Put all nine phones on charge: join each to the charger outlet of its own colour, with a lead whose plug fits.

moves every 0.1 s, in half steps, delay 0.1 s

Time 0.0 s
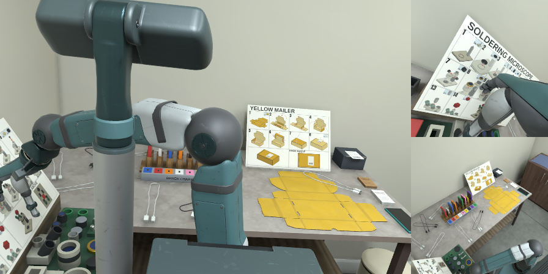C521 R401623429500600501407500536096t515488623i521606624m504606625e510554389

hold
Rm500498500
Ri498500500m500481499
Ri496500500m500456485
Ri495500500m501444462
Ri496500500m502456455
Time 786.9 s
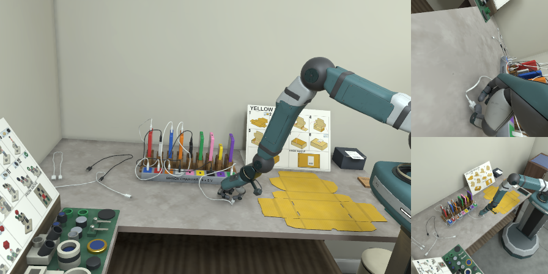C521 R544677545516593534403508523002t517534606i518559607m507544574e588542503

R508502498
R508502498
R508502500
R508502500t501499501
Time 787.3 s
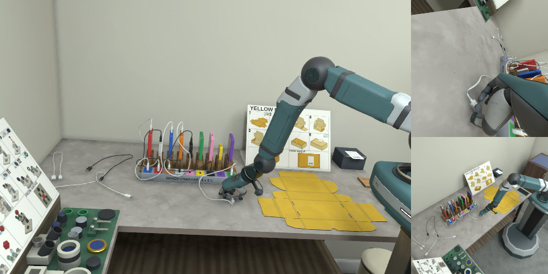C521 R546677544516593533403508524001t517535606i518559607m507544574e588542503

R506502498
R504502499
hold
hold
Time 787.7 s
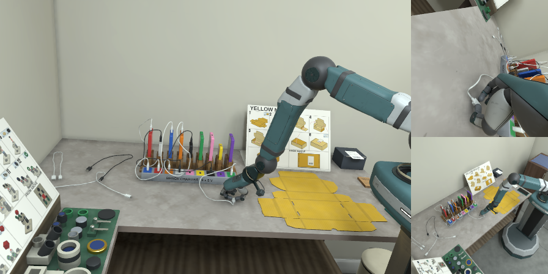C521 R547677544516593533403508524002t518535607i518559607m507544574e589542504

hold
R499504498502502506500
R501506498505504511500t499500499
R503506497505504511500
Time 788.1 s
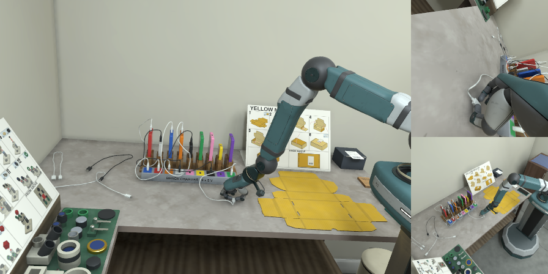C521 R547678544515593534403506525002t518535607i518559607m507544574e588542504

R502504499503506512500
R500502500503506512500
R500502500503504510500t500501500i500499500
Rt501503499i501497499m500500498
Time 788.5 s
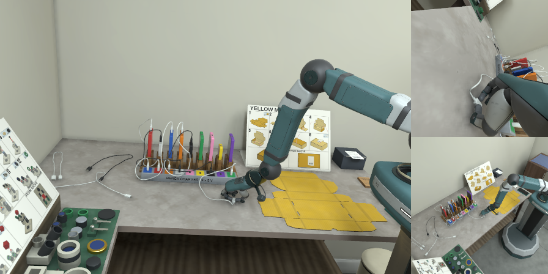C521 R547678544508593537404497528002t517534606i518560607m507544574e588544504

Rt501504499m500500497
Rm500500497
Ri500496498m500500497
Rt501504498m500500497
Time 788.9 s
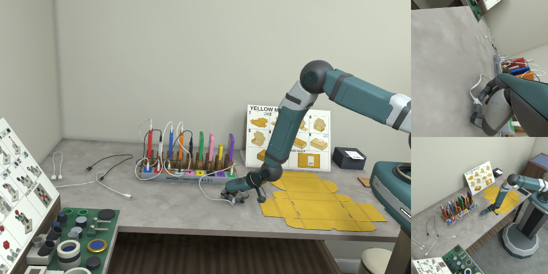C521 R547678544507593537405495529001t517535606i519559608m507544571e588544504

Rt501505498i500495498m500500497
Rm500500497
R500502500m500500497
Rm500500497
hold
Rm500500497
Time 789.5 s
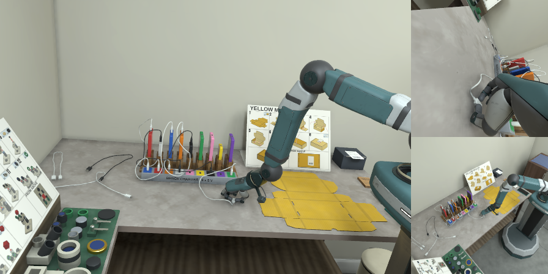C521 R547679544507593537405495529001t517535606i518559608m507544566e588544504

hold
R501504502506494498500i501494497m500501498
R497504503515484495500
R495504504524478495500
R493504504526478495500
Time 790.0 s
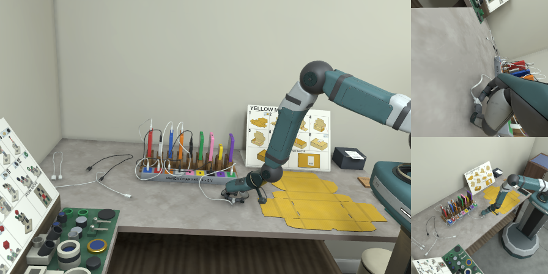C521 R547679544506590542403495524002t517535606i518559608m507545563e588545504

R495502504526478496500
R497502503528480496500
R499502502530480497500
R500502500531482499500
